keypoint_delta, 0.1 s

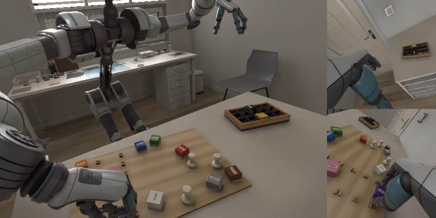R -143 388 259, 3 100 0, 97 -2 25, 16, tips 22 33 153, 23 84 155, 9 54 89. L 332 102 1063, 0 100 0, -70 0 71, 119, tips 22 14 152, 30 -130 154, 6 -130 154. Camera 425, -4 44 89, 100 10 0

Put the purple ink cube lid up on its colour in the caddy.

R501486500515500504485500497t500506499i501494499m500500496 L500500500
